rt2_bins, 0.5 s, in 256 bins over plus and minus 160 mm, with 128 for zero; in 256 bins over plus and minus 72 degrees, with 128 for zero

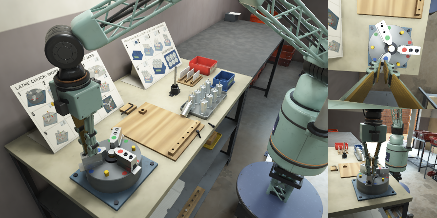R 594 813 155, 0 0 -100, -100 6 0, 10. Base. Camera 94 1133 701, 45 -67 -58, -83 -56 1

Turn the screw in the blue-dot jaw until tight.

0 128 128 128 128 128 102 218 128 128 128
